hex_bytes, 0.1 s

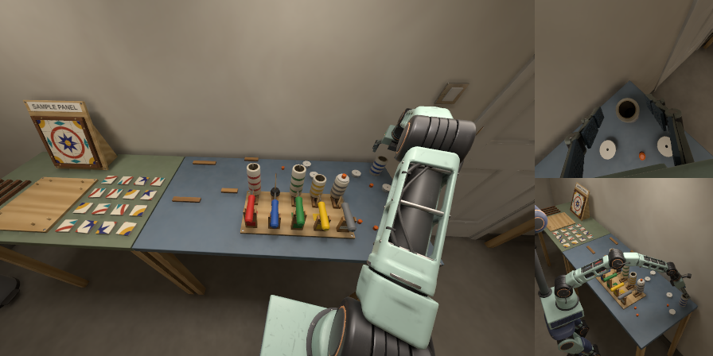R 575 527 693, 31 83 47, 84 0 -54, 85. Base. Camera 675, 0 72 70, 100 0 0

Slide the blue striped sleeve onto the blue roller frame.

7CB80885A80C81880B738800800800
